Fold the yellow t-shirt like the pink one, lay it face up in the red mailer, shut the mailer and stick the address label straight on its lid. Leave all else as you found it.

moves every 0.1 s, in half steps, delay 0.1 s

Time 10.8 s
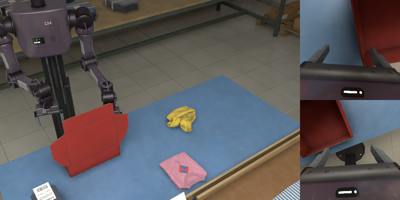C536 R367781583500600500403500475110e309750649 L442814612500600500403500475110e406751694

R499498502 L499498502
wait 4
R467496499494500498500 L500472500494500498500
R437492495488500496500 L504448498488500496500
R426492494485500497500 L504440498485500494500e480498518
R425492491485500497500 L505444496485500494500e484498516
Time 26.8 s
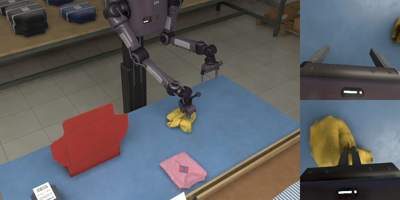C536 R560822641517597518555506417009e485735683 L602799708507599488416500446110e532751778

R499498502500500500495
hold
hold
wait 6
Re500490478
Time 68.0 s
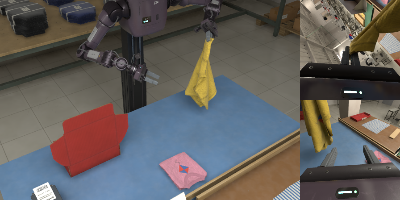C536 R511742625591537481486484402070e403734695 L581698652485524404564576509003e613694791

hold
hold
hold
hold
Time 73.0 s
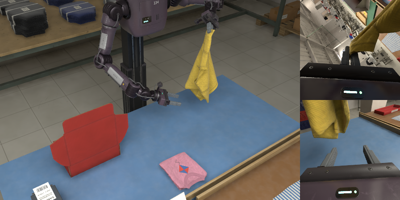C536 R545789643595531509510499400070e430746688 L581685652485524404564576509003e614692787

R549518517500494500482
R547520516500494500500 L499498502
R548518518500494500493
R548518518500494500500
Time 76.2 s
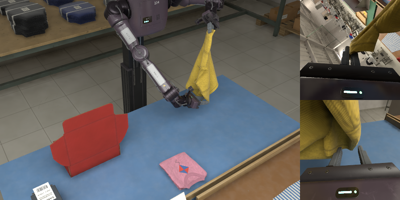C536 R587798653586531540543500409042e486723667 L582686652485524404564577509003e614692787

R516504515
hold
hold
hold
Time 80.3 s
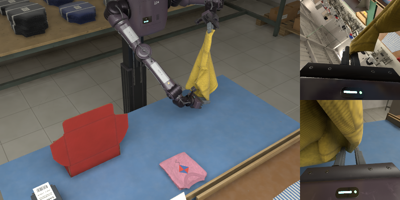C536 R590800655586531540543500409017e490723670 L581686652485524404564576509003e614692787

hold
hold
R493494503501500498493
hold
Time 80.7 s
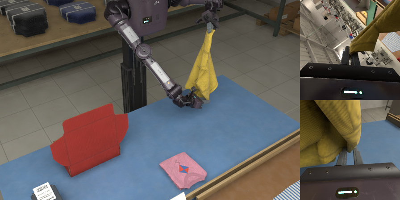C536 R590800655586531540543500410009e490722670 L581686652485524404564576509003e614692787

hold
hold
R493496503500500500495
hold
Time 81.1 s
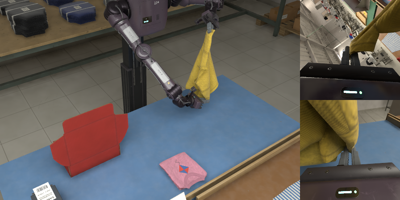C536 R590800655586531541543500410003e490723670 L581686652485524404564576509003e614692787

R495494504
hold
hold
hold
hold
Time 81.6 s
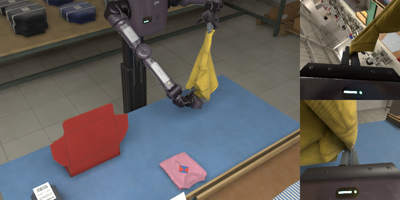C536 R590800655586531541543500410003e490723670 L581686652485524404564576509003e614692787

hold
hold
hold
R479492499497504501500e463514479 L500502504
R465486492494504501500e421534469 L503506507
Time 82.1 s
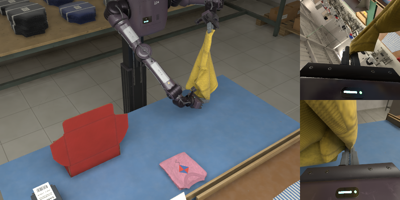C536 R590800655586531540542500409003e490723670 L581686652485524404564577509003e614692787

R455478485493504500500e403544477 L503506507
R449474484492506502500e403544493 L505506508
R445472479490506501500e410536500 L508508510
R447468478490506501500e419524501 L511512512
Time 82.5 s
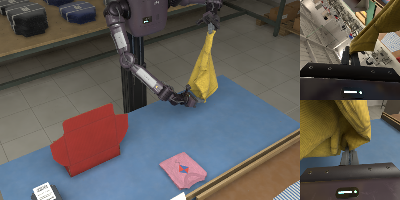C536 R581796651587535534538495408003e469732666 L583688654485524404564576509003e614691790

R450468478490508501500 L514512511
R451468476490508501500 L516514512
R452470474492508502500 L514512511
R452468474492506502500 L511512512
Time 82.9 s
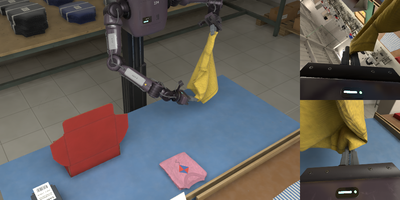C536 R570789645588539526533488406003e451737667 L587691656485524404564576509003e613689795

R453466473490506501500 L513514513
R453464470487508501500 L516516512
R453464470483510504500 L518514513
R452462467483510504500 L519516515
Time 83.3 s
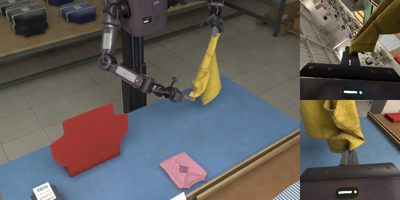C536 R560782639589542517528481406003e438737667 L591694658485524404564576509003e612686800

R450460466483510504500 L519516515
R450458466483510504500 L522518514
R451456464483510504500 L522518514
R452454467483510504500 L522518514
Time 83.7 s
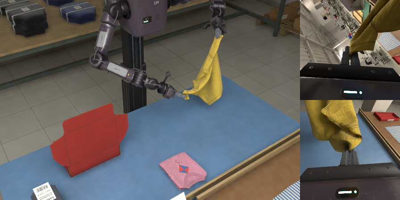C536 R549773631588547504521469407003e426734668 L596698661485524404564576509003e610682804

R455452469483510504500 L525518513
R459452472482510503500 L525518513
R462450474482510503500 L523518512
R466450476483510504500 L521518511
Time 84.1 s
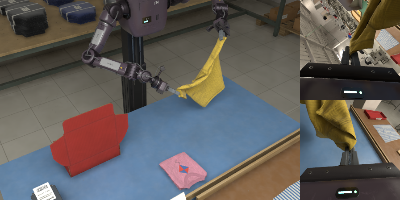C536 R540763624587549491515458411003e415729668 L602703664485524404564576509003e609679807

R471450479485510505500 L520516510
R476448482485508505500 L518516509503500492500
R477446483488508504500 L518516509504500486500
R480446480488508504500 L521516508504500483500
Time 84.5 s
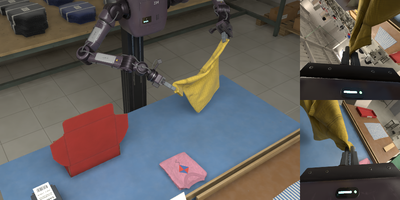C536 R534752619584551479511448415003e409724668 L607707666486526404567574510003e608678808

R483446482489506507500 L520516506505500484500
R486442481489506507500 L518514505505500484500
R487442480490508505500 L519514503504500483500
R487442480490508505500 L519514503504500483500
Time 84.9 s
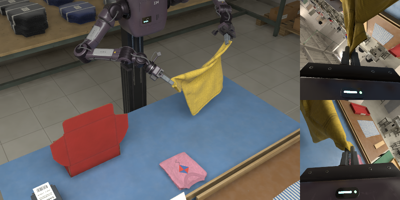C536 R531740614580552470509441419003e407719664 L612710666489530405575565512003e609678807

R488440481487508506500 L518514505505500484500
R493438481487506506500 L519512503505500484500
R495436482489506507500 L519514500505500482500
R499436483490508505500 L517514499504500483500
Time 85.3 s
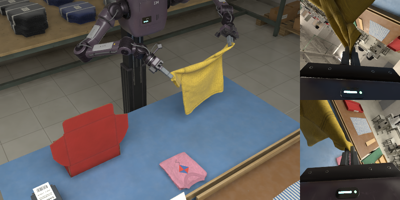C536 R529726610576553461507435425003e408715660 L616714666493535407583554514003e609679807

R502440485490508505500 L517512499504498486500
R500462493 L511506502504498490500
hold
R496498502498500499500
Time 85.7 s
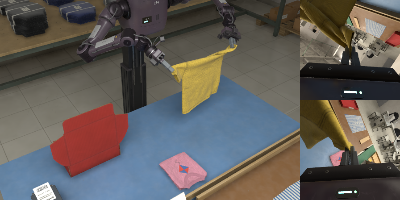C536 R530716607572553455507431428003e413712655 L620717666497538407587546516003e609681805

hold
hold
L497498501
hold
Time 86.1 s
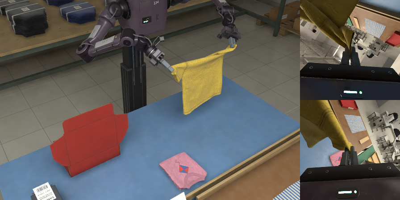C536 R529716607572553455506430429003e413712655 L619716666497538407587546516003e609681805

hold
hold
hold
hold
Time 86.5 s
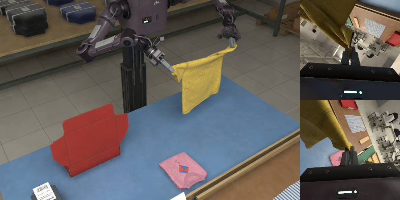C536 R529716607572553455506430429003e413712655 L620716666497538407587546516003e609681805

hold
R497498501
hold
hold
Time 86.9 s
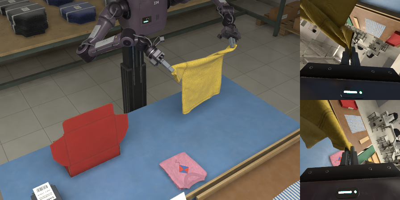C536 R529716607572553455506430429003e413712655 L620716666497538407587546516003e609681805

hold
hold
hold
hold
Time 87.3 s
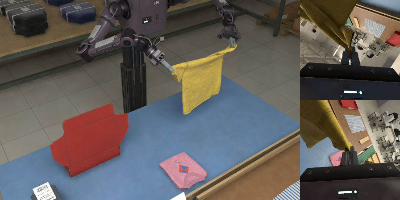C536 R529716607572553455506430429003e413712655 L620716666497538407587546516003e609681805

hold
hold
hold
hold
hold
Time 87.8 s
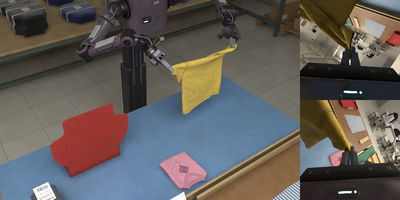C536 R529716607572553455506430429003e413712655 L620716666497538407587546516003e609681805

hold
hold
R511510483497500505500 L512508484503506495500
R523522465495500508500 L527520465508510491500
R527530458494500510500 L533530459509510489500
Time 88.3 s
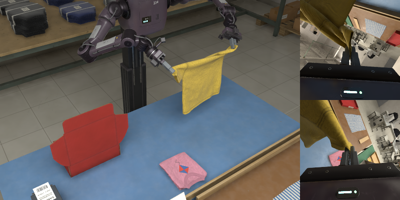C536 R531718605571554454508429430003e415712654 L621717664495539408589544514003e610684803

R525532461494500510500 L528532463510510488500
R518532471494502510500 L519532474512510489500
R510530480492502509500 L512530484512510489500
R502532489492500509500 L505534492510510488500
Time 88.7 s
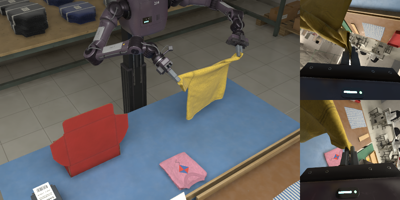C536 R537726596566557451514427433003e422714651 L628725655492548412593536510003e613694791

R499536494495500508500 L502536497509510489500
R497542498497500505500 L499542502506506494500
R496548502 L497546505502502497500
R492552509 L492552509
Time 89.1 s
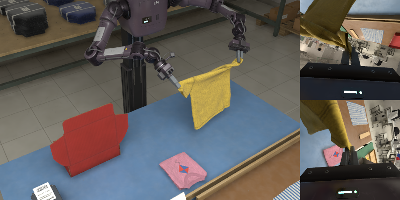C536 R537735595563559450518426436003e423716652 L629734654489553416595529506003e613697786

R488554516 L490554515
R485554519 L488556519
R485556519 L486556522
R485552519 L484550521
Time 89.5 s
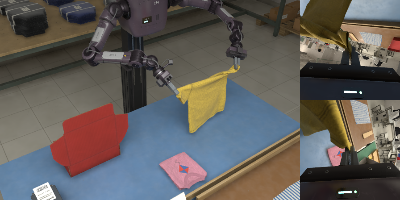C536 R535747598563559450518426436003e419719656 L627747657490553416596529506003e612699788

R484548521 L484546521
R483542523499500502500 L485542524501504498500
R482538524498500503500 L484538525503506495500
R481534526498500503500 L483534527503508492500
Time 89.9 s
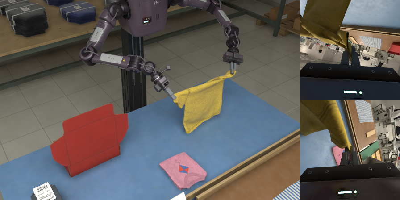C536 R532758602563559449518425436003e414720660 L624758662489554416596528505003e611701791

R479532529500500504500 L479532529502508494500
R477534533 L477532533502508494500
R476532534499500502500 L475532536502508494500
R475530536498502503500 L474530538502510494500
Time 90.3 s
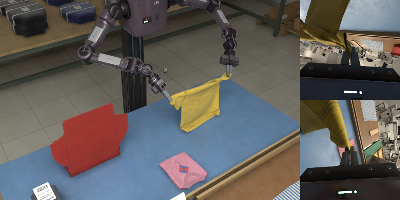C536 R528765609561560449520426436003e410720663 L619765668486555418597523499003e610700794

R474528538 L475528539502510494500
R474528538501500503500 L475526539504508493500
R473528539500500504500 L473526539504508493500
R472526541 L472526541502508494500
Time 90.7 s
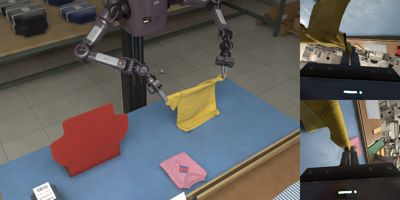C536 R523772617559562448522426436003e405719667 L614772677484558420598518493003e609698798

R472524541501500503500 L472524541502508494500
R472524541500500504500 L473522542502508494500
R472524541 L473522542502508494500
R472522541498500503500 L472522541502510494500
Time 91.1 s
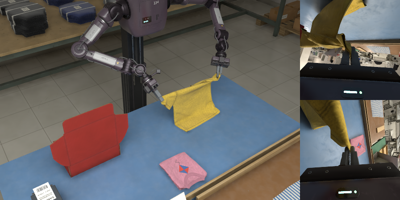C536 R517778626557563448524427437003e400718670 L608778686482560422598514487003e609694802

R473522539 L473522539503508495500
R474520538501500503500 L474520538503508495500
R474520538501500503500 L475520539502508494500
R474520538498502503500 L474520541500506496500
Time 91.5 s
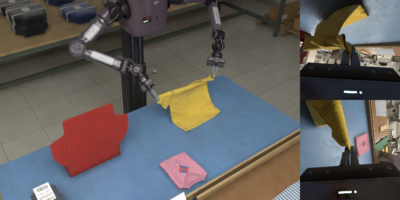C536 R511783635556565448526427437003e397716673 L603783694479562424598510481003e608691805

R473520539 L473518539500506496500
R473518539499500502500 L473518542502508497500
R473518539499500502500 L472518541502508497500
R473518539499500502500 L473516539500506496500
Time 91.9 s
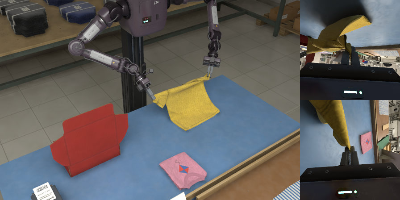C536 R506787643554565447527427437003e394716676 L597787703477563426597507476003e608688807

R473518539499500502500 L474516541500506496500
R472516541499500502500 L474516541500508496500
R472514541499500502500 L472516541502508497500
R472516541498502503500e496502510 L472514541502506497500
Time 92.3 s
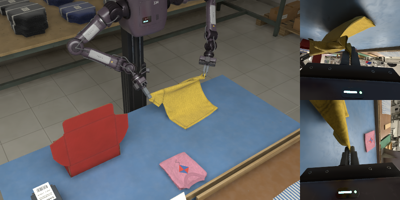C536 R500791652554566447528427438003e392716679 L591791712475564428596505471003e607686809

R472516541e498504511 L472514541500506496500
R472514541499500502500e495504516 L470514543500508496500
R470514543501500503500 L472512544500508496500
R473512542 L472510544500506496500
